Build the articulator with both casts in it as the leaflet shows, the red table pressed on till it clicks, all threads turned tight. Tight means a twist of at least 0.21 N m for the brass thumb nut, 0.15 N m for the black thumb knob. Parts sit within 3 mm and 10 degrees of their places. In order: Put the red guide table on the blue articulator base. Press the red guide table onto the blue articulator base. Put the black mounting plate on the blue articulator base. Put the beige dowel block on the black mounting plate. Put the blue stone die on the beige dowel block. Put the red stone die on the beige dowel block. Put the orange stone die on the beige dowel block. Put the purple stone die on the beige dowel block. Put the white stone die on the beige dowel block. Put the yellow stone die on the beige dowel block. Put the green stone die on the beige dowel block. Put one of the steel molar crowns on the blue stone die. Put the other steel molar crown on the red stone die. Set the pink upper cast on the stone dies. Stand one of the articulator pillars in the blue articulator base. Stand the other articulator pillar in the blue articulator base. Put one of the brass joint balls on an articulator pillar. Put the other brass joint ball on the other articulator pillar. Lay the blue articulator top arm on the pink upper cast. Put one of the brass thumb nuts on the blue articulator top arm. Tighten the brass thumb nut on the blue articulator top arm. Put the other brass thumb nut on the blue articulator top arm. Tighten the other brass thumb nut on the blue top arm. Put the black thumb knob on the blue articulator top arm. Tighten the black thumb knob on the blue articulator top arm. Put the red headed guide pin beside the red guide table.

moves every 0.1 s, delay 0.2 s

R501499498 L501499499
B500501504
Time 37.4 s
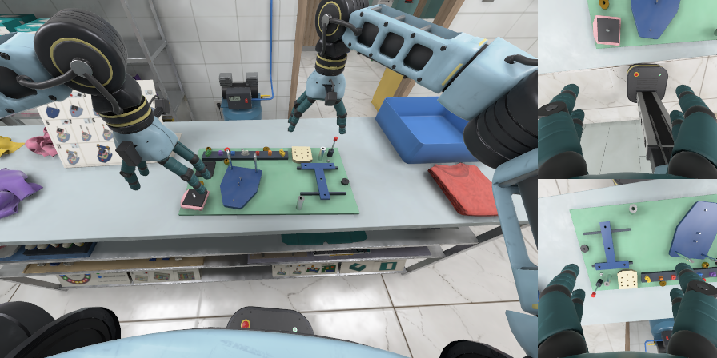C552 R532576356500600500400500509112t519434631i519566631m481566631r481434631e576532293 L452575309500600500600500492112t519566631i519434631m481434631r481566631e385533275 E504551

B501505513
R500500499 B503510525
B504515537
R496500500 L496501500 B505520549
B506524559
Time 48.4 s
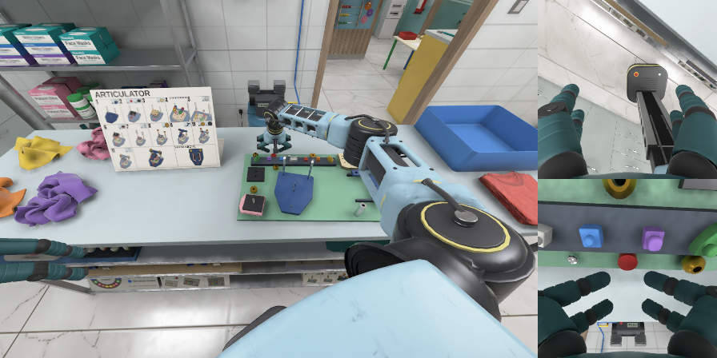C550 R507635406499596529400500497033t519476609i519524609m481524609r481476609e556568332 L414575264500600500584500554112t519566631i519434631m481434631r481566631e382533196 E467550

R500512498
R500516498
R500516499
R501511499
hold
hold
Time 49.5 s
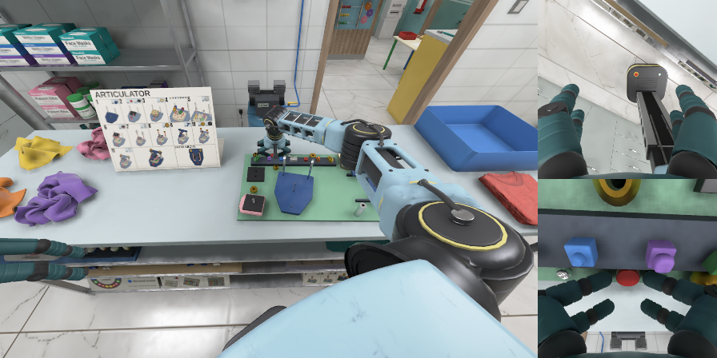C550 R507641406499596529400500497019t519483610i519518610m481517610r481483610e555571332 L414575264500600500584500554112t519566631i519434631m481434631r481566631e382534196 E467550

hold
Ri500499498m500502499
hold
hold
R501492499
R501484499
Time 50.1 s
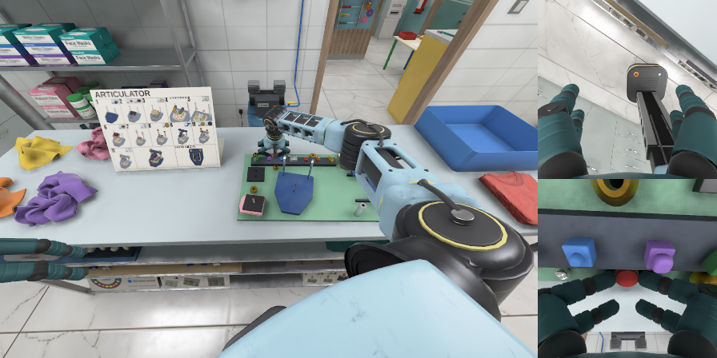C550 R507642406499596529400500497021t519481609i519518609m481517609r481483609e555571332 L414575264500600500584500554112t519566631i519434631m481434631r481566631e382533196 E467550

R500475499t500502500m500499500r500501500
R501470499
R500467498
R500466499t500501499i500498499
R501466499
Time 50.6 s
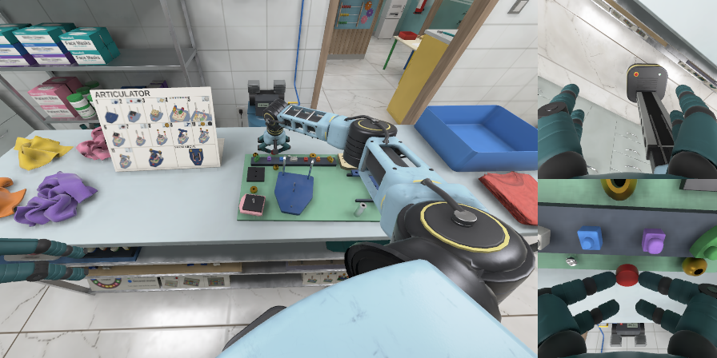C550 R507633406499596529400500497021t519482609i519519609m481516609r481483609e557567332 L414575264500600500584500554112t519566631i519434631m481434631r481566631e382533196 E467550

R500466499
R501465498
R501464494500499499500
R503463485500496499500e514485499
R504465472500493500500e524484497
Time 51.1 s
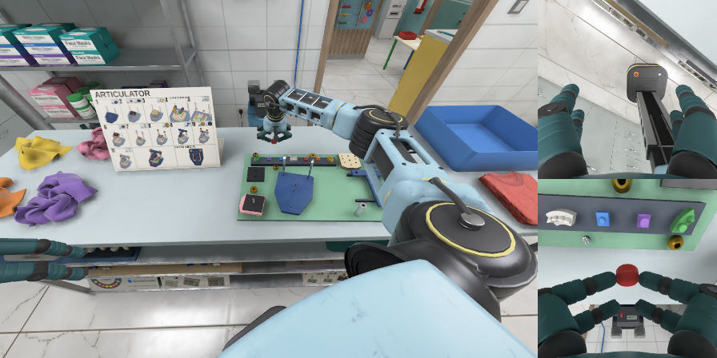C550 R507619405499596529400500497021t519482609i519519609m481516608r481484609e560562332 L414575264500600500584500554112t519566631i519434631m481434631r481566631e382533196 E467550

R507473456499489500500e537487491
R510483442499486500500e544492486
R512491433499484500500e547497481
R512494428499483500500e546496478
R512496427498483500500
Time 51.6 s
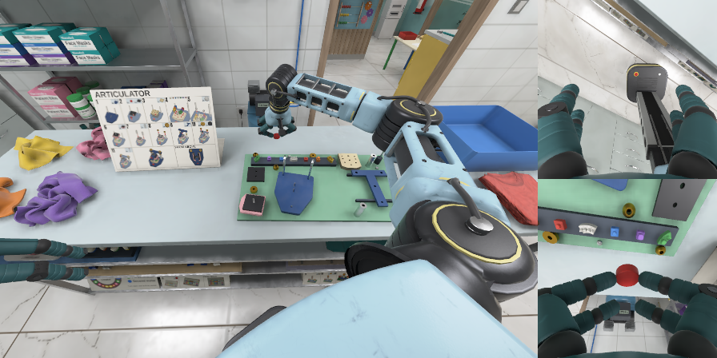C550 R509607390495595530401500483021t519482609i519519609m481516608r481484609e576557328 L414575264500600500584500554112t519566631i519434631m481434631r481566631e382533196 E467550

R512496426498482499500
R512496426498482499500
R511499428498482500500
R511511435498484500500
R509525445498487500500
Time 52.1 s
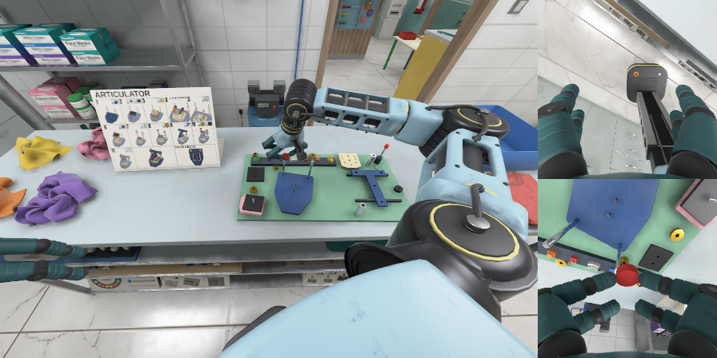C550 R513605359488595528409501459021t519482609i519519609m481516608r481484609e593555316 L414575264500600500584500554112t519566631i519434631m481434631r481566631e381534196 E467550

R507540462
R504549477498496500500
R503553488
R503551492
R503542494
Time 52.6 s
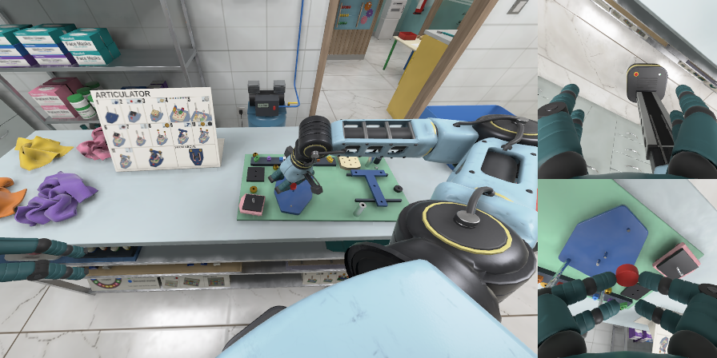C550 R516619341484596525416500446021t519482609i519519609m481516608r481484609e598556311 L414575264500600500584500554112t519566631i519434631m481434631r481566631e381534196 E467550

R502531495
R501517497
hold
hold
hold
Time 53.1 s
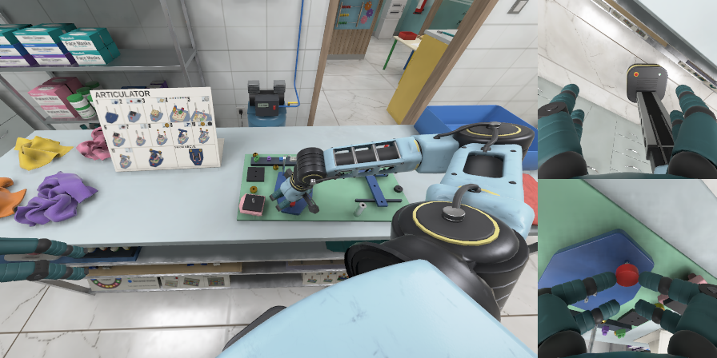C550 R517634339484596524416500446021t519482609i519519609m481516608r481484609e597558312 L414575264500600500584500554112t519566631i519434631m481434631r481566631e381534196 E467550

hold
R501504499500500499500
R501508500499500498500
R501510500
R500509500
R500506499
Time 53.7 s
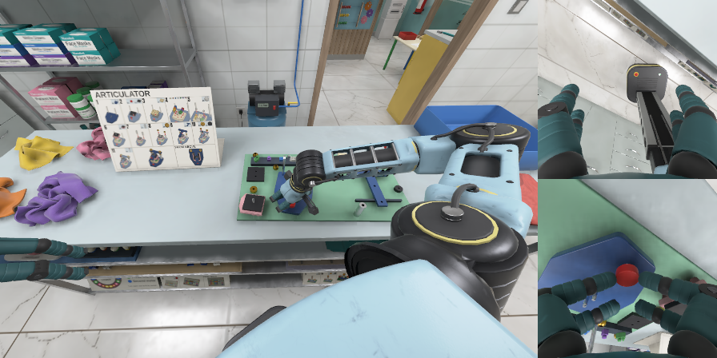C550 R517636340485596523416500446021t519482609i519519609m481516608r481484609e596559313 L414575264500600500584500554112t519566631i519434631m481434631r481566631e381534196 E467550

hold
hold
hold
hold
hold
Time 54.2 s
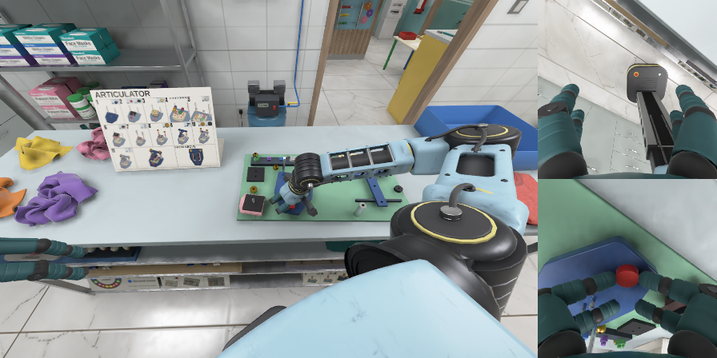C550 R517638339486596523416501446021t519482609i519519609m481516608r481484609e596560314 L414575264500600500584500554112t519566631i519434631m481434631r481566631e381534196 E467550

hold
hold
Ri500499500
Rt500501500i500500501
R500500500t500498500i500502500m500502500r500498500
Rt500495500i500504500m500505500r500495500
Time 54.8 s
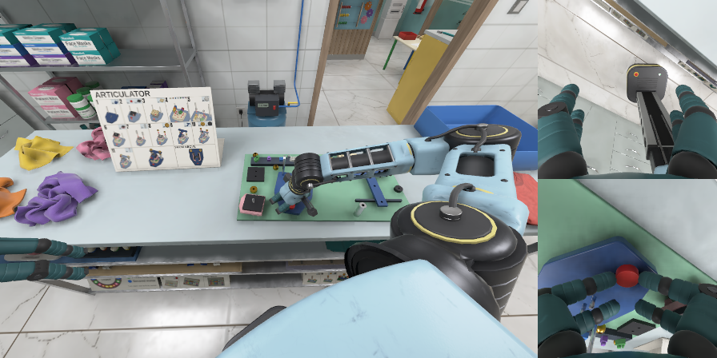C550 R517638339486596523416501446021t519482609i519519609m481516608r481484609e596560314 L414575264500600500584500554112t519566631i519434631m481434631r481566631e381534196 E467550

Rt500495500i500505500m500505500r500495500
Ri500504500m500505500r500495500
hold
Ri500502500
R501495499
R501487499
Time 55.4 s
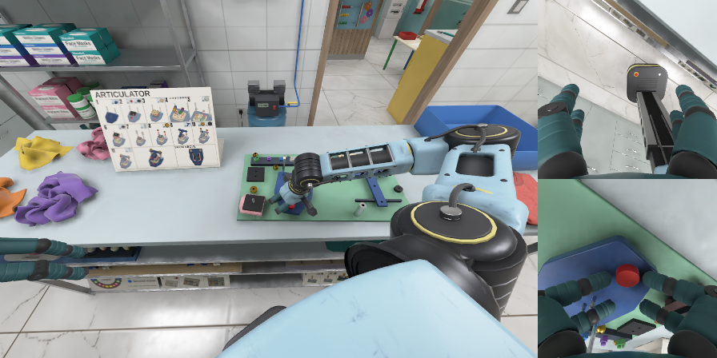C550 R517638340486596523416501446031t519477609i519523609m481522609r481478609e596560314 L414575264500600500584500554112t519566631i519434631m481434631r481566631e381533196 E467550

R500479499i500499500m500501500
R500475499i500499500r500499500
R500478499
hold
hold
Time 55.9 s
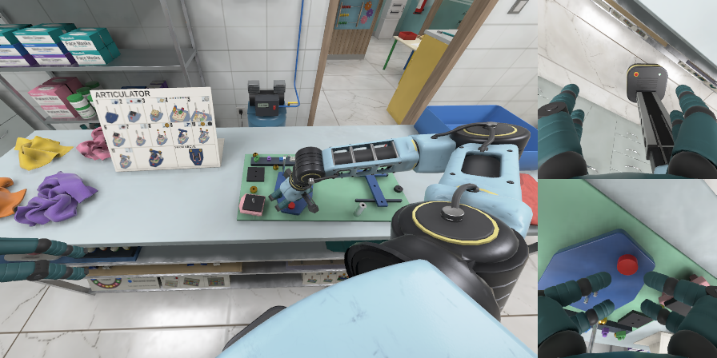C550 R517631340486596523416501446031t519477609i519524609m481523609r481477609e597558312 L414575264500600500584500554112t519566631i519434631m481434631r481566631e381534196 E467550

hold
R500499499
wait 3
Rt500503503i500498502m500498502r500502502
hold
hold
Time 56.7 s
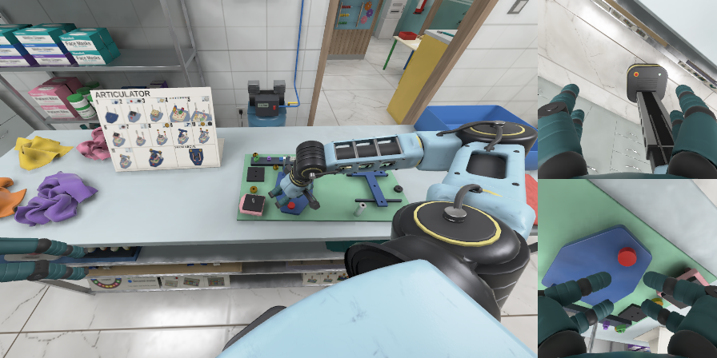C550 R517629340486596523416501446030t519477610i519523609m481523609r481477609e597558312 L414575264500600500584500554112t519566631i519434631m481434631r481566631e381534196 E467550

Rt500503503i500498502m500498502r500502502
Rt500503503
Ri500498502m500498502r500502502
Rt500503502i500498501m500498501r500502501
Rt500503502i500498501m500498501r500502501
Rt500503502i500498501m500498501r500502501
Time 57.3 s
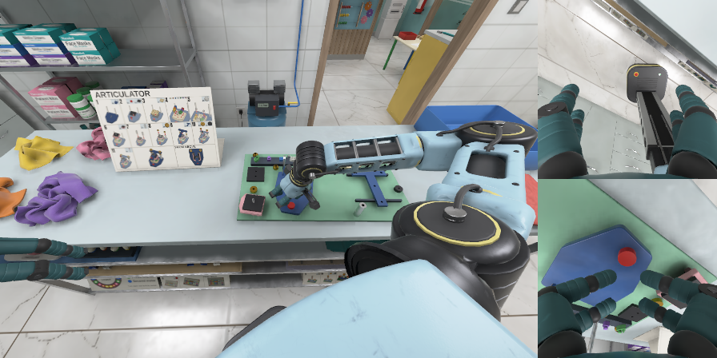C550 R517629340486596523416501446022t519482615i519520613m481520612r481480612e597558312 L414575264500600500584500554112t519566631i519434631m481434631r481566631e381534196 E467550

Rt500503502i500498501m500498501r500502501
Rt500503502i500498501m500498501r500502501
Rt500503502i500498501m500498501r500502501
Rt500503502i500498501m500498501r500502501
Rt500503502i500498501m500498501r500502501
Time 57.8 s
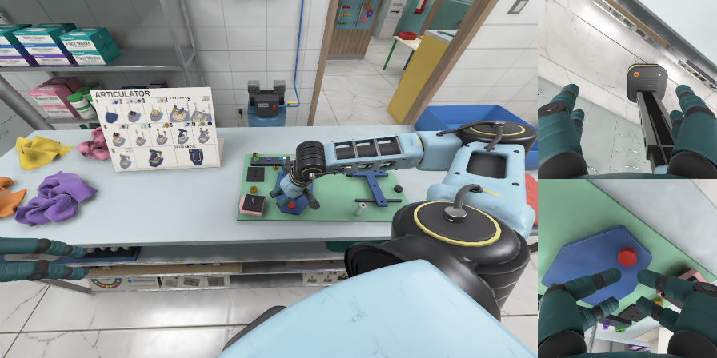C550 R517629340486596523416501446015t519487618i519517614m481517613r481482614e597557312 L414575264500600500584500554112t519566631i519434631m481434631r481566631e381533196 E467550

R501500498t500508504i500495502m500495502r500505502
R503502495t500508503i500495502m500495502r500505502
R503505495t500508503i500495502m500495502r500505502
R503507496t500505504i500495502m500495502r500505502
R502509498t500501505i500495502m500495502r500505502
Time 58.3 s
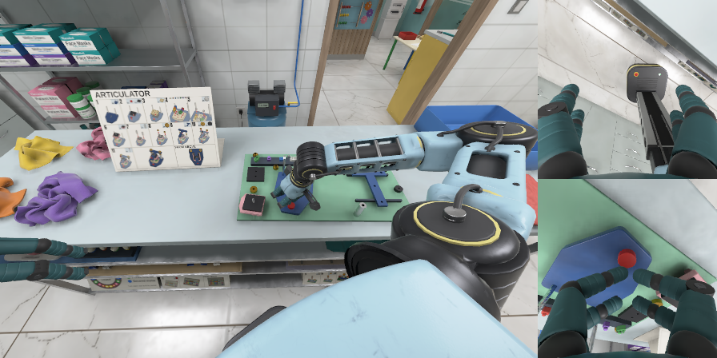C550 R517630339486596523416501446000t519496623i519512616m481512616r481488616e598557312 L414575264500600500584500554112t519566631i519434631m481434631r481566631e381533196 E467550

R501510498t500497506i500495502m500495502r500505502
R500508499t500494506i500495502m500495502r500505502
Rt500493506i500495501m500495501r500505501
Rt500492506i500494501m500494501r500506501
Rt501490506i500494501m500494501r500506501
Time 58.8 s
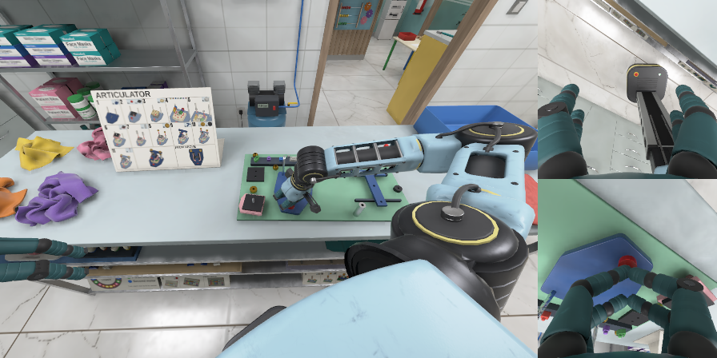C550 R517631339486596523416501446000t518497627i519508620m481507619r481493619e597558313 L414576265500600500584500554112t519566631i519434631m481434631r481566631e381534197 E467550

Rt502488506i500494501m500494501r500506501
R501510501500500501500t502487507i500494501m500494501r500506501
R501510501t502485507i500494501m500494501r500506501
R502509501t502489504i500497501m500497501r500503501
R502503502t501489504
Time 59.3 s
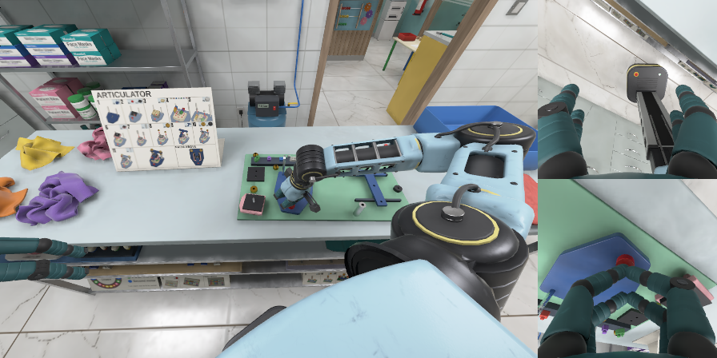C550 R517631339486596523416501446000t519495630i519505624m481506625r481494625e598558314 L414576265500600500584500554112t519566631i519434631m481434631r481566631e382534198 E467550

R503494502t501489503i500497500m500497500r500503500
R503485502m500497500r500503500
R503479501t499492503m500497500r500503500
R501482499t499503500i500498501m500497501r500503501
Rt499507498i500499501
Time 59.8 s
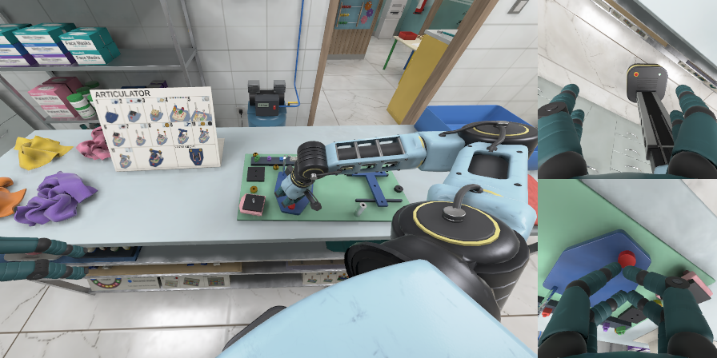C550 R517627338486596522416500446002t520484633i519502624m481506627r481493627e598556311 L414575264500600500584500554112t519566631i519434631m481434631r481566631e381533196 E467550

Rt500508497
Rt500505498i500501502m500499501r500502501
Rr500501501
Ri500501502m500500501
Rt500499500i500504502m500502501r500498501
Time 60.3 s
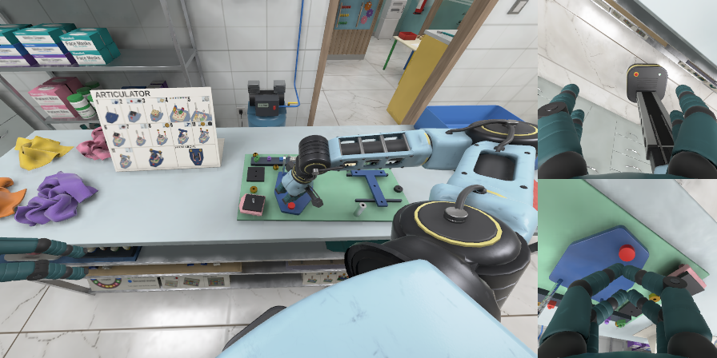C550 R517624338486596523416500446000t519490632i519502626m481507629r481493630e599556311 L414575264500600500584500554112t519566631i519434631m481434631r481566631e381533196 E467550

Rt500485504i500518507m500516505r500484505
Rt500464504i500541509m500537506r500463506
Rt500455501i500551505m500551502r500448502
Rt500458496i500549499m500546497r500453497
hold
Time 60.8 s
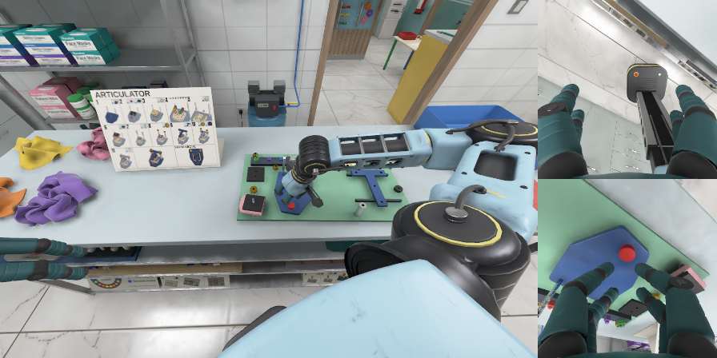C550 R517624338486596523416500446057t519460636i519533636m481536636r481464636e599556311 L414575264500600500584500554112t519566631i519434631m481434631r481566631e381534196 E467550

Rm500515496
hold
Rr500498499
R500496499t500511499i500490499m500489499r500511499
R500489500r500512500
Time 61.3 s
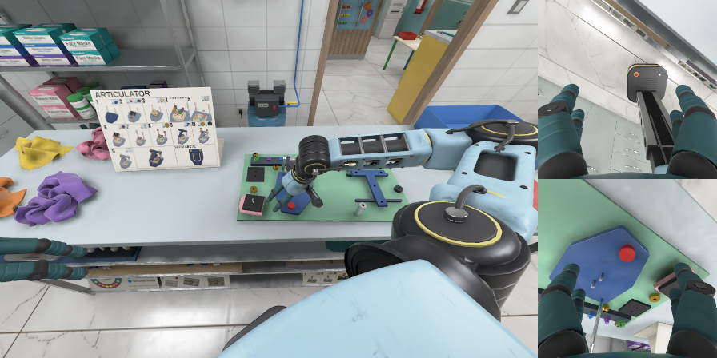C550 R517624338486596523416500446112t519435632i519565632m481565631r481434631e599556311 L414575264500600500584500554112t519566631i519434631m481434631r481566631e381534196 E467550

R500478501t500511499i500490499m500489499
R499468502t500510499i500490499m500490499r500511499
R499461503500499500500t500506500i500496500m500495500r500504500
R498457503500498500500t500505500i500496500m500495500r500504500
R495461507499490499500t500503500i500497500m500496500r500502500
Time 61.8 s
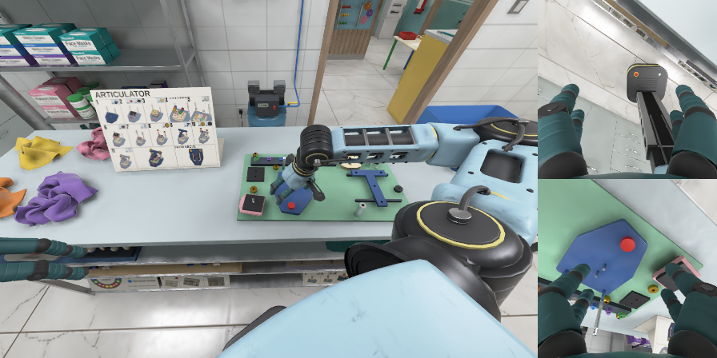C550 R517615339485596523416500446084t519451631i519551631m481551631r481450631e599554310 L414575264500600500584500554112t519566631i519434631m481434631r481566631e381534196 E467550

R490468513498478498500t500507501i500491501m500490501r500509501
R485483520497465497500t500502500i500498500m500497500r500502500
R482500523497455496500t500499500i500499500m500501500e481504520
R481513525497449496500r500498499e476505523
R480520525498446495500
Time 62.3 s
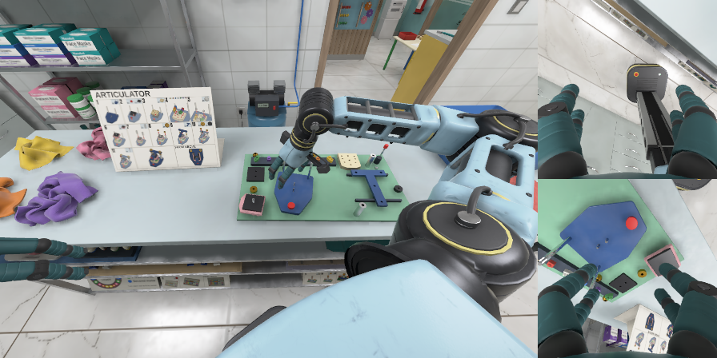C550 R513604346482597514440500420075t519455631i519547632m481545631r481454632e595554315 L414576264500600500584500554112t519566631i519434631m481434631r481566631e381534196 E467550

R479522525499446495500
R479522524500446495500t500499500
R478522524502446495500
R479523524503446495500
R478523524504446495500
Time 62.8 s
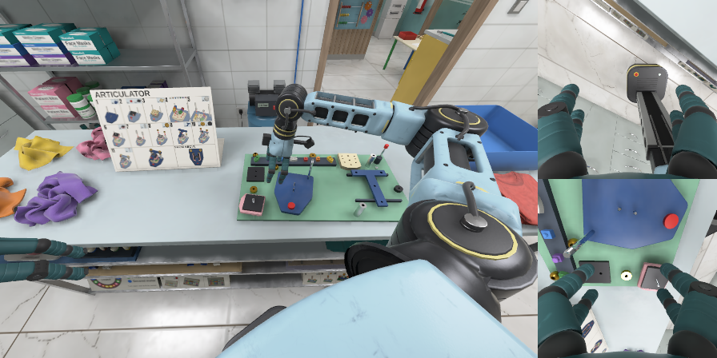C550 R504613356486599497517499401079t519453631i519547631m481547631r481452631e581558325 L414575264500600500584500554112t519566631i519434631m481434631r481566631e381533196 E467550

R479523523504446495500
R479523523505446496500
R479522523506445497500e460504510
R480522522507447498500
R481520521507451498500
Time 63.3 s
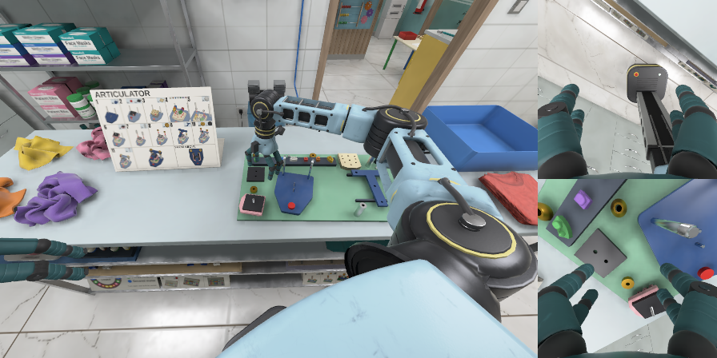C550 R495623367496600493583499445079t519452631i519547631m481548631r481452631e563562332 L414575264500600500584500554112t519566631i519434631m481434631r481566631e382533196 E467550

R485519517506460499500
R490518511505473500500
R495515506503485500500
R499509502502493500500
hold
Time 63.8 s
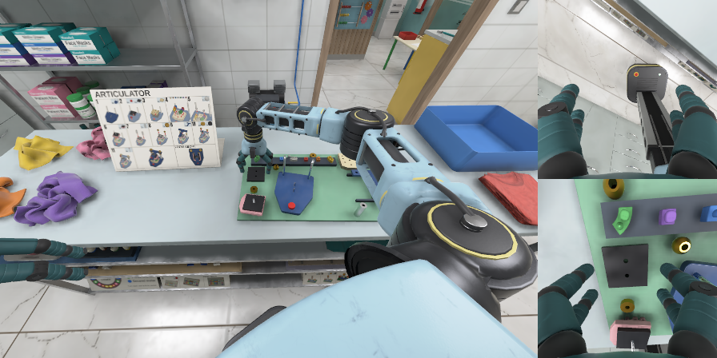C550 R489631374500600499600500496079t519452631i519547631m481548631r481452631e553564333 L414575264500600500584500554112t519566631i519434631m481434631r481566631e382533196 E467550

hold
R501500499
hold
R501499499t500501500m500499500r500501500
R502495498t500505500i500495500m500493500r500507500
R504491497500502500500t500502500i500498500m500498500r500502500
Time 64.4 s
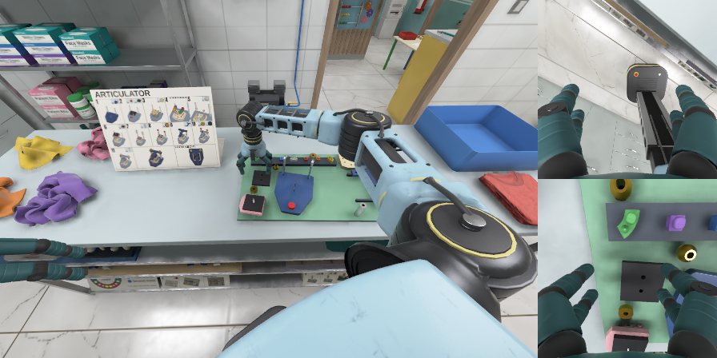C550 R489632374500600500600500498079t519453631i519547631m481547631r481452631e552565333 L414575264500600500584500554112t519566631i519434631m481434631r481566631e382533196 E467550

R511492493500504500500t500505500i500494500m500493500r500507500
R518496489500507500500t500499500i500501500m500502500r500499500
R518503489500506500500m500502500
R513507492500504500500r500497500
R506507496500502500500
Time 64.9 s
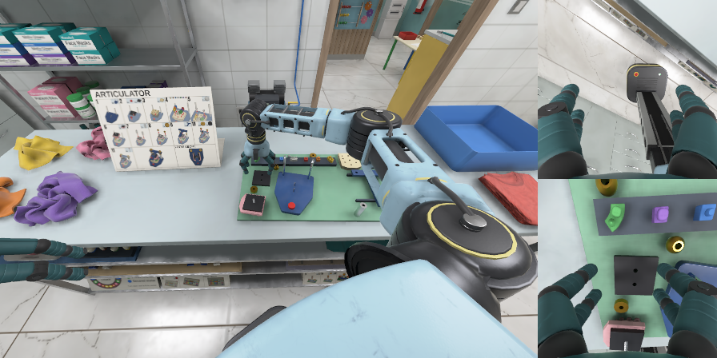C550 R493630371500600500600500492073t519456631i519544631m481544631r481456631e559564333 L414575264500600500584500554112t519566631i519434631m481434631r481566631e382533196 E467550

hold
hold
hold
hold
R501506499
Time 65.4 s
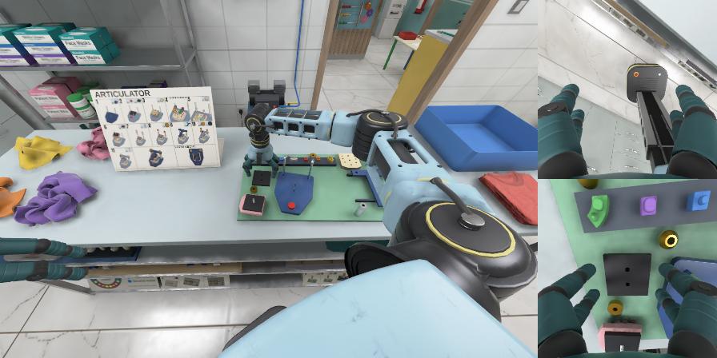C550 R495632371500600500600500490075t519455631i519546631m481545631r481455631e560564332 L414575264500600500584500554112t519566631i519434631m481434631r481566631e382533196 E467550

R501513499
R500517499
R500516499
R500511499
R501505499
hold
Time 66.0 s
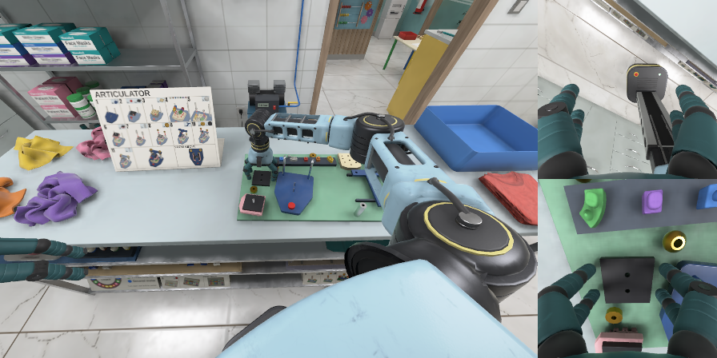C550 R494637371500600500600500490075t519455631i519546631m481545631r481455631e559567332 L414575264500600500584500554112t519566631i519434631m481434631r481566631e382533196 E467550

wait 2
Rt500505500i500490500m500490500r500505500
hold
Rt500505500m500495500
Rt500505500i500496500m500495500r500505500
Rt500501500i500499500m500499500r500502500
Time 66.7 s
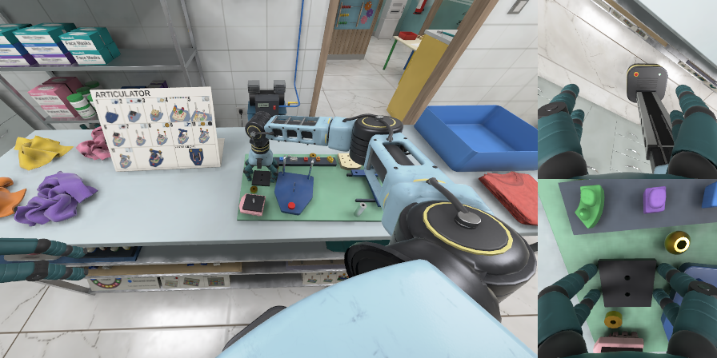C550 R495638371500600500600500490067t519458631i519541631m481540631r481457631e559567332 L414575264500600500584500554112t519566631i519434631m481434631r481566631e382533196 E467550

Rt500504500i500494500m500493500r500507500
Rt500507500i500488499m500488499r500512500
Rr500511500
Rm500488499
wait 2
R500493499
R500484499
R500474499
R501468499
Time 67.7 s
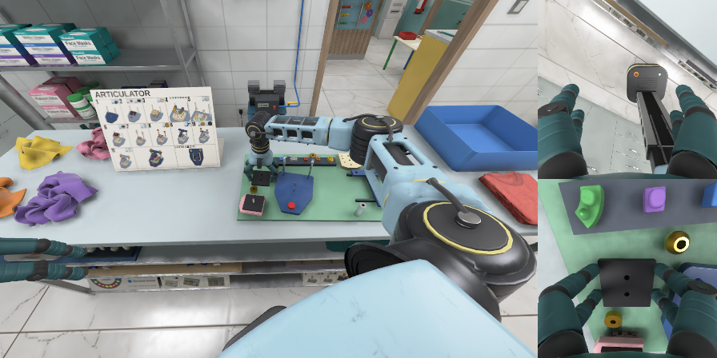C550 R495637371500600500600500490064t519460631i519539631m481539631r481459631e559566332 L414575264500600500584500554112t519566631i519434631m481434631r481566631e382533196 E467550

R501464499
R501464499
R500464500
R501464499
R503463498
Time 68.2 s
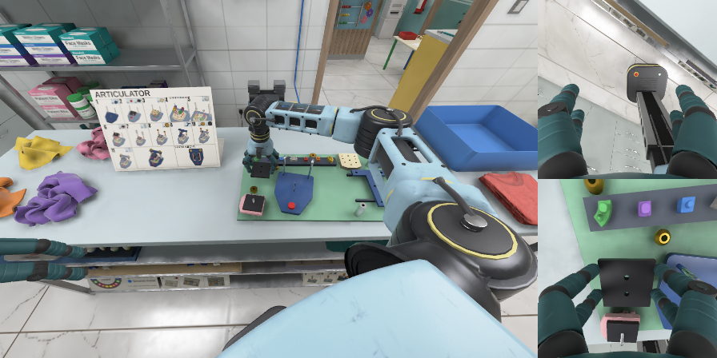C550 R495623371500600501600500490064t519460631i519539631m481539631r481459631e561561332 L414575264500600500584500554112t519566631i519434631m481434631r481566631e382533196 E467550

R508462495500501500500
R522466488500502500500
R538473480500504500500
R554486473499506500500
R562498469499507499500
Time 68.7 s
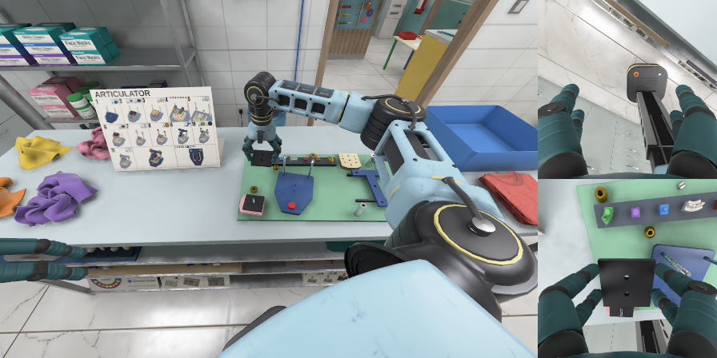C550 R499608368500600501599500489064t519460631i519539631m481539631r481459631e569556331 L414575264500600500584500554112t519566631i519434631m481434631r481566631e382533196 E467550

R560515470499506499500
R550531474499505499500
R532544483
R517550490499502500500
R507545496
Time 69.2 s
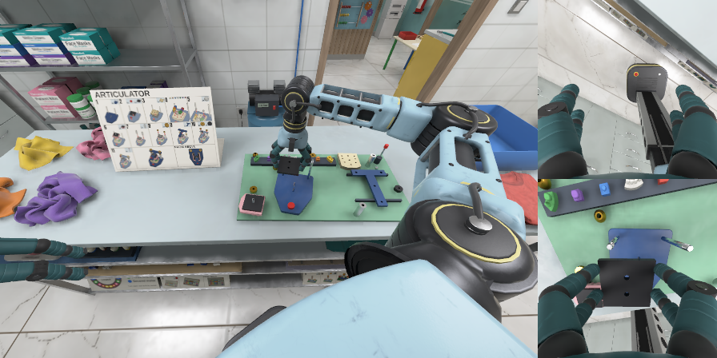C550 R521612357500600501598500481064t519460631i519539631m481539631r481459631e590556319 L414575264500600500584500554112t519566631i519434631m481434631r481566631e381533196 E467550

R502534498
R501519498
hold
hold
hold
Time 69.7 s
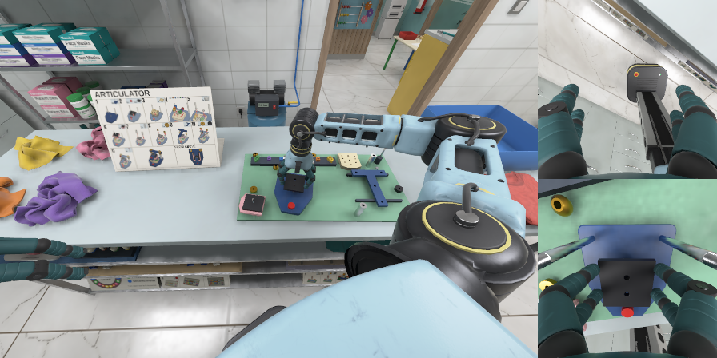C550 R524628355500600500598500479064t519460631i519539631m481539631r481459631e590559318 L414575264500600500584500554112t519566631i519434631m481434631r481566631e381533196 E467550

hold
R500504499
R500507499
R500510499500499500500
R500511499
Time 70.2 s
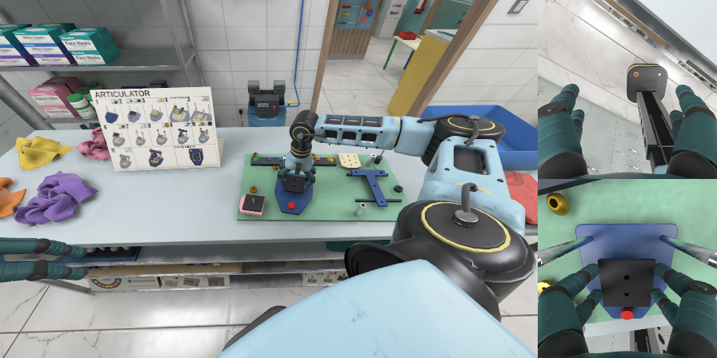C550 R524629355500600500598500479064t519460631i519539631m481539631r481459631e590559319 L414575264500600500584500554112t519566631i519434631m481434631r481566631e381533196 E467550

R500511499
R500510498500500500500e496499503
hold
R501502499
hold
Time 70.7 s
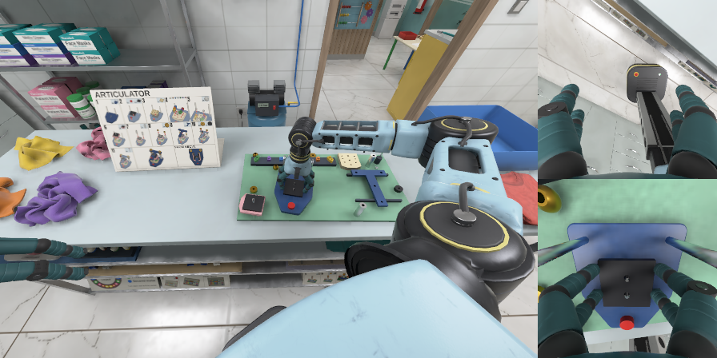C550 R524634355500600500598500480064t519460631i519539631m481539631r481459631e589560319 L414576264500600500584500554112t519566631i519434631m481434631r481566631e381534196 E467550

hold
R500500499
hold
Rt500503500i500495500m500494500r500505500
Rt500499500i500499500m500499500r500499500
Rt500498500i500502500m500502500r500498500
Rt500496500i500504500m500504500r500496500
Rt500496500i500505500m500505500r500496500
hold
Ri500503500m500504500
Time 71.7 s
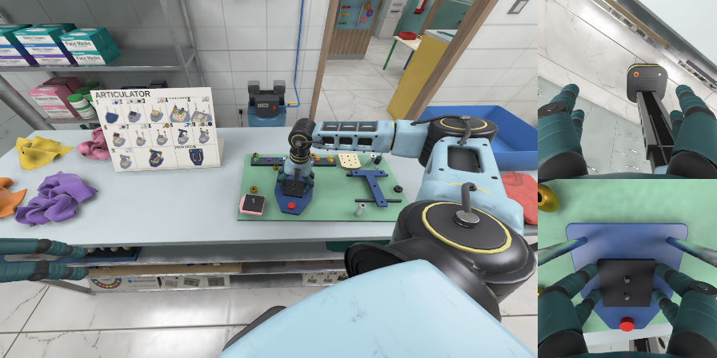C550 R524634355500600500598500480069t519457631i519542631m481541631r481456631e589560320 L414576264500600500584500554112t519566631i519434631m481434631r481566631e381534196 E467550

Ri500502500r500499500
R501498499
R501494499
R500490499i500501500m500501500r500501500
R500488499
R500490499
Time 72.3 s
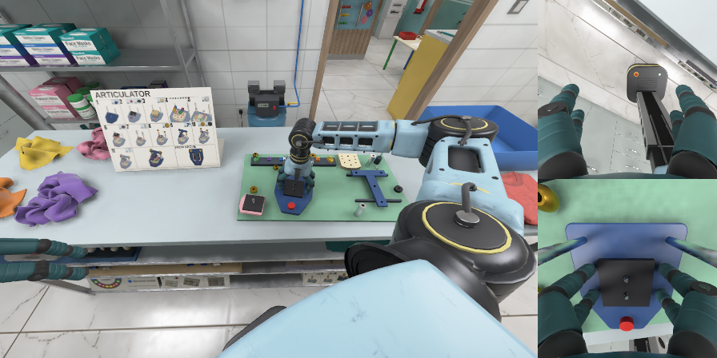C550 R524633355500600500598500480075t519454631i519545631m481545631r481454631e590559319 L414576264500600500584500554112t519566631i519434631m481434631r481566631e381534196 E467550

R500494499
hold
hold
hold
R500491499t500494500i500506500m500506500r500494500
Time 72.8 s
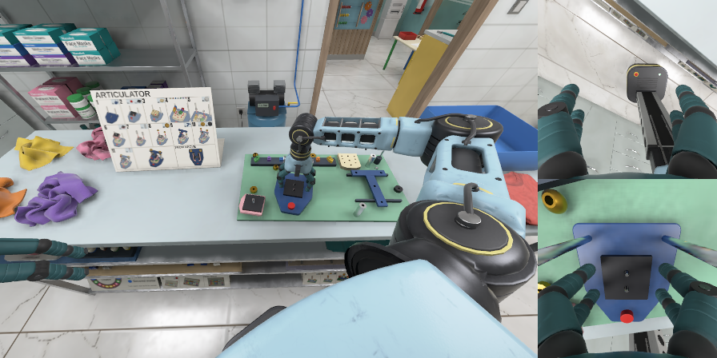C550 R524630355500600500598500480075t519454631i519545631m481546631r481455631e590559319 L414576264500600500584500554112t519566631i519434631m481434631r481566631e381534196 E467550

R500482499
R501470499
R501461499
R501455500499502499500
R503453502499506499500
R510459509498519500500
